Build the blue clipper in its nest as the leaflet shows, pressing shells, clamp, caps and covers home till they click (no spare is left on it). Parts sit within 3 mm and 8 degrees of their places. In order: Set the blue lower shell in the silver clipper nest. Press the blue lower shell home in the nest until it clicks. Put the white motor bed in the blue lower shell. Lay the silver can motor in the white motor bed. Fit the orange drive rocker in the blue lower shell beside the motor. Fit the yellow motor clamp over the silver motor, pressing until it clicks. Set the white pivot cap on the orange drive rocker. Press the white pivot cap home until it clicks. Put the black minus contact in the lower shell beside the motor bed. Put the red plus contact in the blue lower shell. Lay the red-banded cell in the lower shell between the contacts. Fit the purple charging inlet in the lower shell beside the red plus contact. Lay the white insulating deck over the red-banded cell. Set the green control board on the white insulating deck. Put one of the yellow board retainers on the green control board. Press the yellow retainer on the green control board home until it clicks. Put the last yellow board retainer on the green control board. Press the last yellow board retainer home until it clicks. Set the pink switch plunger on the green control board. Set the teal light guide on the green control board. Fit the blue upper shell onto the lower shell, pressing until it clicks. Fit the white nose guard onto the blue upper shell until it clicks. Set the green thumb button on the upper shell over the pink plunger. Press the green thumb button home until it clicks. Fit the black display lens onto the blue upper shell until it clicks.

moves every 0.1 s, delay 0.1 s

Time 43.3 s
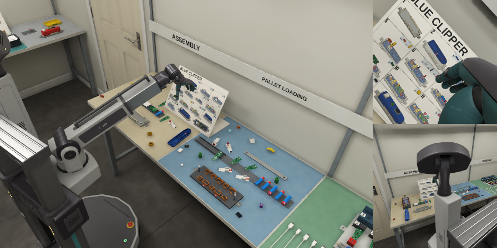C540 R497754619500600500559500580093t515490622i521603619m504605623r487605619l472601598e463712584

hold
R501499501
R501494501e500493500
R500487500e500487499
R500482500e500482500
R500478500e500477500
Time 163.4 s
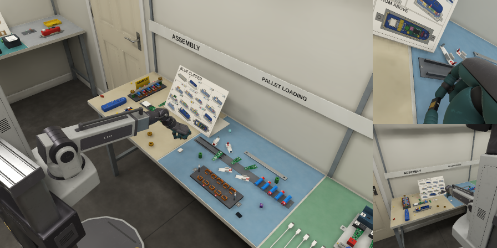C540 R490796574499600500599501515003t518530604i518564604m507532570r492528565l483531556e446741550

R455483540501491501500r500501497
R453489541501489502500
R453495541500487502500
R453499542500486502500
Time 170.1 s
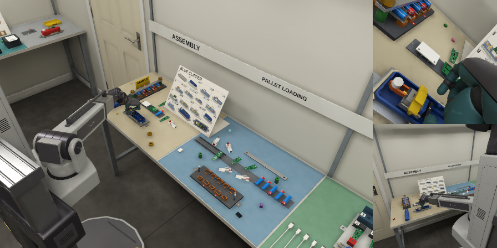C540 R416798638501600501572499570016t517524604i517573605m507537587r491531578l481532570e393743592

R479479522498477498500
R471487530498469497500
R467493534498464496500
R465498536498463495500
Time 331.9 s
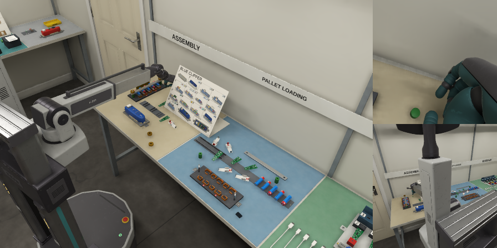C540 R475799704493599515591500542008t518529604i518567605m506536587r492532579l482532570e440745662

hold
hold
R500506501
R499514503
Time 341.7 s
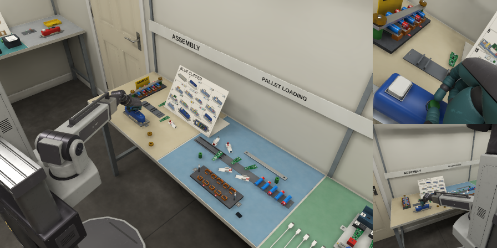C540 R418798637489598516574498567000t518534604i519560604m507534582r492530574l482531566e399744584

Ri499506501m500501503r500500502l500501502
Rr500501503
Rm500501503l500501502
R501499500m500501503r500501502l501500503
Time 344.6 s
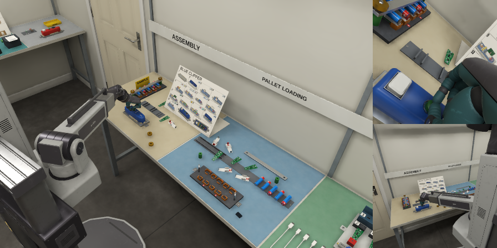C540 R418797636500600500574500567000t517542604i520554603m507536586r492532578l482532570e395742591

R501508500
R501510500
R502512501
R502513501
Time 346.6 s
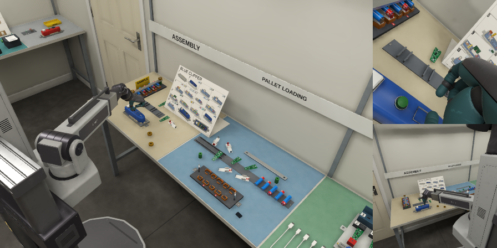C540 R430789628499600501576500565010t517527604i518569605m507535584r491531577l482532567e404736583

R551494458501503501500i499500500l500501504
R550497457
R550498456501502500500i500499500
R549498454501501500500
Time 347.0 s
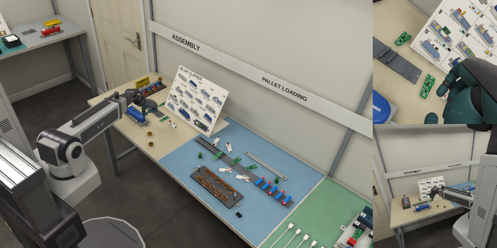C540 R451787610498600503578500563011t517527604i517570605m507536587r491531579l482532570e421734567

R548499453501500501500l500500501
R547499453
R545500452501499500500
R543499450501498500500t501501500
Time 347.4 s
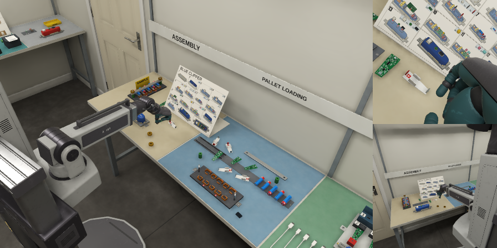C540 R471787591496600505577500564011t517527604i517569605m507536587r491531579l482532570e437733550

R542499448500497500500
R540499447500496501500
R538500447500495501500
R536500445501495500500
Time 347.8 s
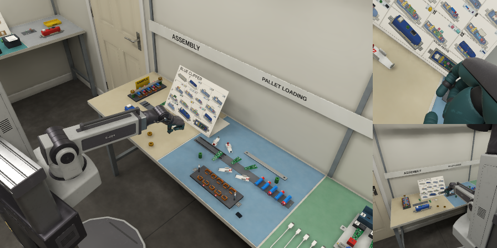C540 R489786569494600506574500568010t518528604i517569605m507536587r491531579l482532570e453733531

R535500444501495500500
R534500443500495501500
R533500444500495501500
R532500443500496501500
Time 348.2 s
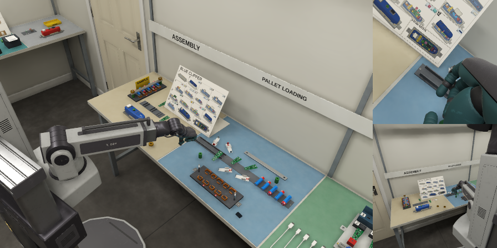C540 R504786545493599507568499573010t518528604i517569605m507536587r491531579l482532570e468733511

R532501442500497501500
R532502443500498501500
R531502443
R531503443
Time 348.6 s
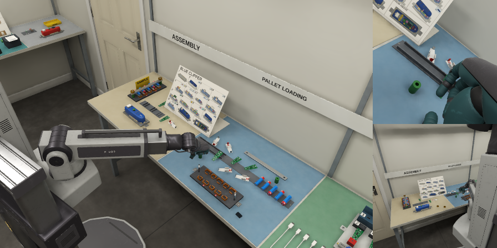C540 R517787520491599508566500575010t518528604i517569605m507536587r491531579l482532570e482734491

R531503443500501501500
R532504444500502501500
R533504443500504501500
R532505444500505501500
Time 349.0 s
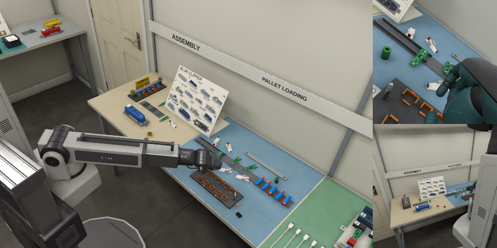C540 R531788496490599510568500573010t518528604i517569605m507536587r491531579l482532570e496736471

R532505444500506501500
R532506445500506501500
R533506444500507500500
R533508444500508500500
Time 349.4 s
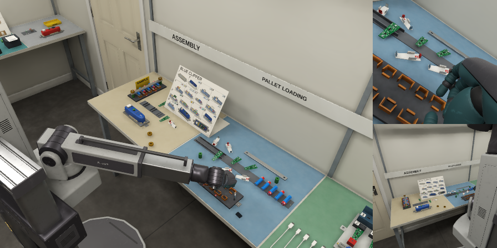C540 R546791472490599512574500567010t518528604i517569605m507536587r491531579l482532570e509738451

R532509445500508501500
R530511449500508501500
R528513453500508500500
R521514465500506500500
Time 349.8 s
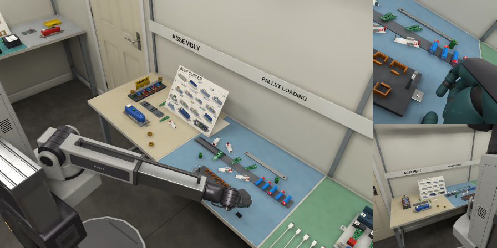C540 R559796450490598514581500558010t518528604i517569605m507536587r491531579l482532570e521743432

R513514479500504500500
R506509491
R502504498499501499500
hold
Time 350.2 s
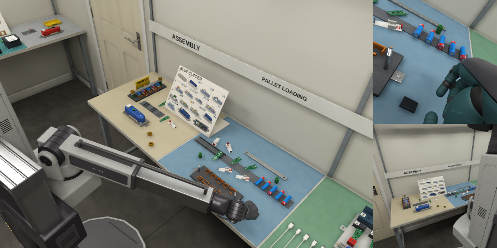C540 R563800444490598515584500555010t518528604i517569605m507536587r491531579l482532570e524746427

hold
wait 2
R500499502
R499499502
R499499502
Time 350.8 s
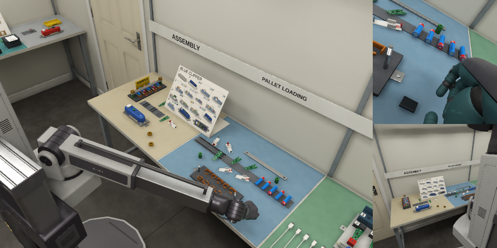C540 R563800444491598515584500555010t518528604i517569605m507536587r491531579l482532570e524746427

hold
hold
R499506505500499500500
R497513510500498500500
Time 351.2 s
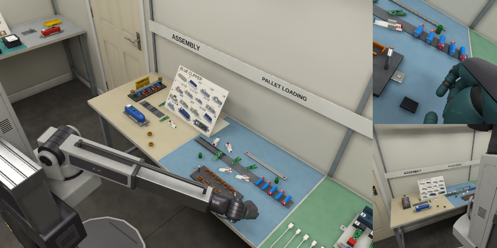C540 R563801445491598515583500555010t518528604i517569605m507536587r491531579l482532570e523747428

R495519517500496500500
R495521520500494500500
R496520515
R498516507t500501500
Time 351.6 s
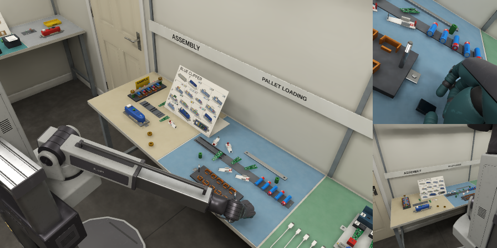C540 R561808451490598514580500560010t518528604i517569605m507536587r491531579l482532570e523753431

R499509502t500500499
Rt500501499i500499499m500499498r500499497l500500499
Rt500501500i500498500m499500500r500500499l500500501
Rt500501500i500499500m500500499r500500499l501500500
Rm500499498r500499497l501500499
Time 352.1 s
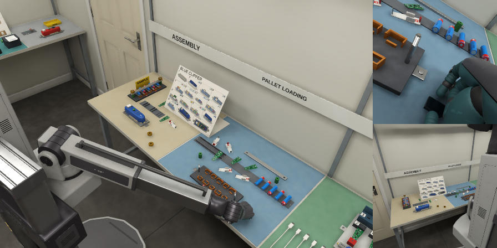C540 R560812452490598514580500560008t518529604i518568605m507535585r491531577l482532569e523757433

Rm500500501r500500499l500500501
Rm500500501
Ri500499500m500500499r500500498l501500500
Ri500499499m500499497r500499497l501500498
Ri500499500m500501501r500500501l500501501
Rt500501500l500501502
Rm500500501r499500500l500500501
Ri500499500m500499498r500499497l501500498
Rt500502500i500498499m500500501r500500499l501500501
Rt500501500i500499499m500501500l501500501
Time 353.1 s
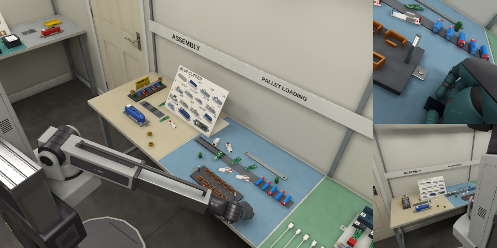C540 R560811452490598514580500560004t518531604i518566604m507536585r491531577l482532569e523757433

Rm500500499r500500499l501500500
Rt500501500i500499500m500501501r500500501l500501501
Rt500500499i500499500m499500500r500500499l500501500
Rm500499499r500499498l501500499
Rt500500501i500501500m500500501r500500501l500500501
Rt500504501i500497500r500500501
hold
Rt500504500
Ri501497500
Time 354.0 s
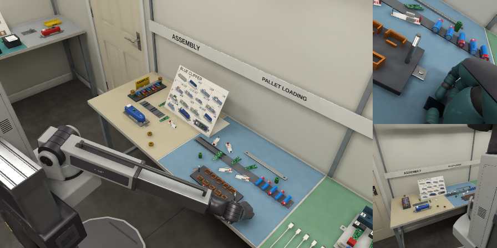C540 R560811452490598514580500560000t518534604i518563604m507536586r491531578l481532570e523757433

Rt500499500i501496499
Rt500498499i500499499m500500499r500500499l501500500
Rm500499497r500499497l501500498
Rt500501499i500499499r500499496
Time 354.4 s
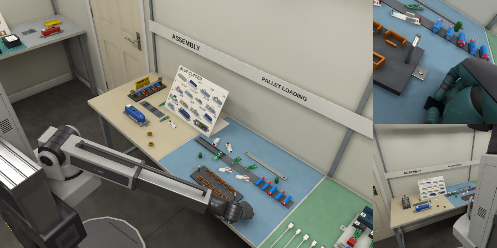C540 R560811452490598514580500560000t518534604i519561604m507536586r491531578l482532570e523757433

Rt500502500i500498500m500499497r500499496l501500497
Rt500501501i500500501m500501503r500501502l500501502
Rt500501500i500499500m500501502r500501502l500500502
Rm499500500r500500499l501500501
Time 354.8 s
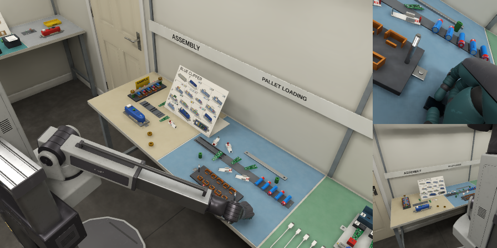C540 R560811452490598514580500560000t518534604i519561604m507536586r491531577l482532569e523757433

R500498502t500502499i500498499m500499497l501499499
R500491502m500499497r500499496l501500498
R500481502
R496469508500499500500m500499498l501500499
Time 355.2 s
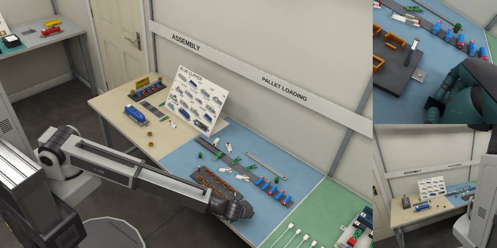C540 R560808452490598514580500560000t518534604i519561604m507535583r492530575l482532567e523753433

R491460516500498500500r500500498
R483459530500497500500
R477462541500496500500
R472468550500495501500
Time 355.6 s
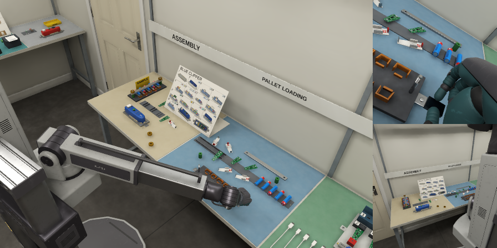C540 R554791463489599514577500564000t518534604i519561604m507534581r492530574l483531566e516739442

R470474553501495501500
R470479555501495500500
R469483556501495500500
R469486557501495501500
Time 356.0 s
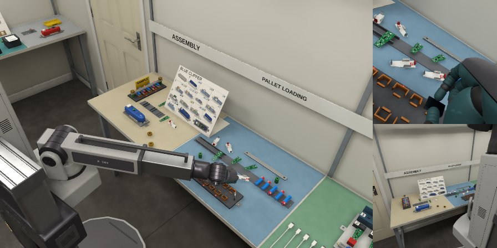C540 R542783482488598513573499568000t518534604i519561604m507534581r492530574l483531566e507732456

R469488557501495501500
R469489558501495501500
R469490558501495501500
R469491558501495501500
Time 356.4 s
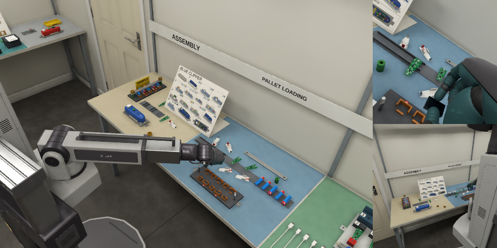C540 R526777509486598513567500574000t518534604i519561604m507534581r492530574l483531566e492727480

R470493557501495500500
R470493558501495500500
R470493559501496501500
R471493559501497501500
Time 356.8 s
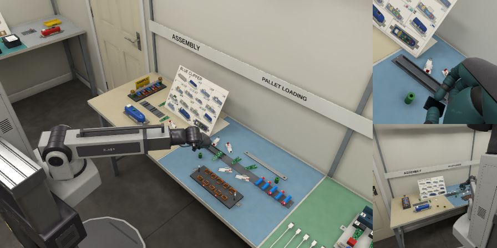C540 R512774533485598512562500578000t518534604i519561604m507534581r492530574l483531566e481724499

R471494559502497501500
R471495559502497501500
R470496559
R469496558
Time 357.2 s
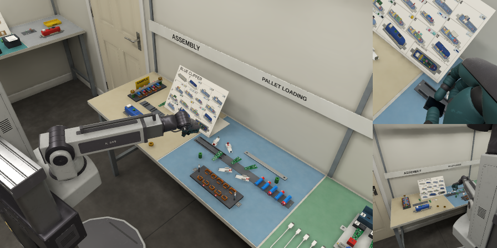C540 R498771557484598513559499581000t518534604i519561604m507534581r492530574l483531566e470722518

R467497557
R465499555502501500500
R462500553502502501500
R459501551502503501500
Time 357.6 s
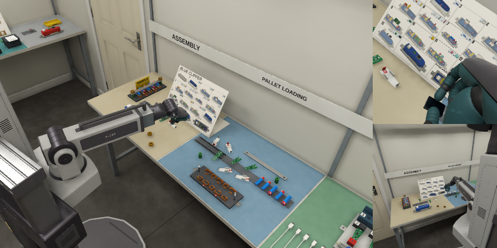C540 R482770580484598514560499580000t518534604i519561604m507534581r492530574l483531566e456722535

R457502550501504501500
R455503547501504500500
R454504545501504500500
R453506544501505501500
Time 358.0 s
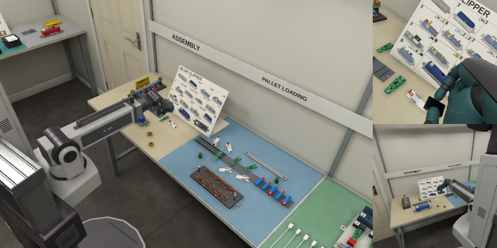C540 R463772600485598515565498576000t518534604i519561604m507534581r492530574l483531566e438723551

R452508543501505501500
R451511541502505501500
R451514540502505501500
R453519539501505501500
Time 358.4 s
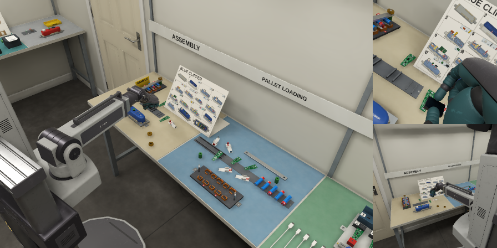C540 R441776617485597518570498571000t518534604i519561604m507534581r492530574l483531566e419727564

R456525536501504500500
R465531528501503500500
R476534518501502501500
R489531509
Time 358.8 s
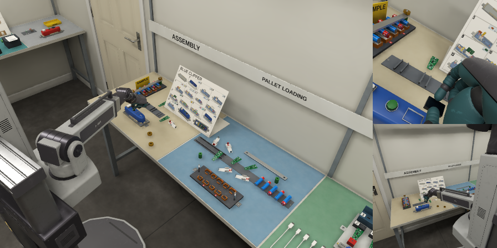C540 R425788628486597520574497567000t518534604i519561604m507534581r492530574l483531566e406737575

R497524503500501501500
R501513500
R501504499500500500500
hold
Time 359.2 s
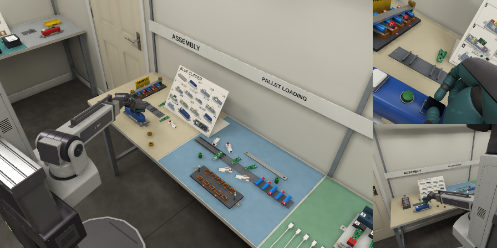C540 R424795629486597520574497567000t518534604i519561604m507534581r492530574l483531566e405742576

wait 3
R502500500
R503500499
hold
hold
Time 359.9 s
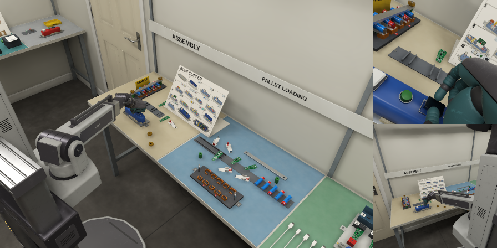C540 R425795629486597520574497567000t518534604i519561604m507534581r492530574l483531566e405742575

hold
R501501500499500500500
R500502501498499500500
R500503501497498501500
R500503501
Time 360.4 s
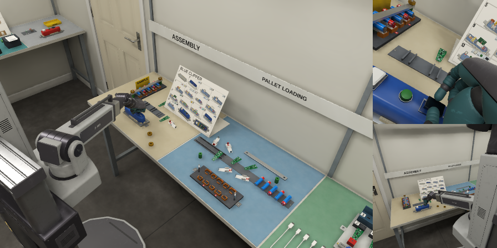C540 R424795629486597518574498568000t518534604i519561604m507534581r492530574l483531566e405742576

R501504500
R501504500
R502504500
hold
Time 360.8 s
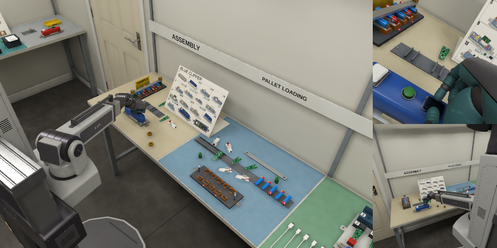C540 R424797629485597517573500568000t518534604i518561604m507534581r492530574l483531566e406744577

hold
hold
Rt500506497i501494497
Rt501512493i502488493m500500498r500499497l501500499
R501501500t502519488i504482488m500499496r500499496l501500497
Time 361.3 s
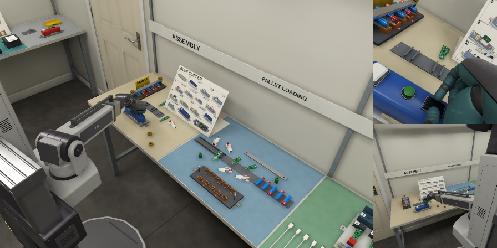C540 R424797629485597517573500568000t518535604i518561604m507534581r492530573l483531566e406744577

R501504500t502520487i504481487m500499496r500499496l501500496
R501506500m500499496r500499496l501500496
R501508500m500499496r500499496l501500496
R500511500m500499496r500499496l501500496
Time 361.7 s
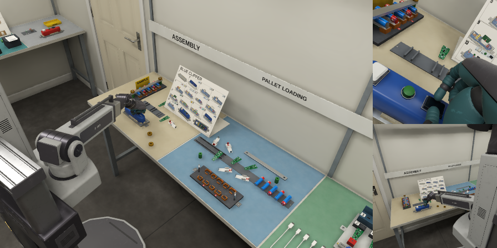C540 R424798629485597517573499568000t518535604i519561604m507533576r492529569l483531561e406744577

R500513500t502520488m500499496r500499496
R500514500m500500496r500500496l500500498
R501516501499500500500
R500517501
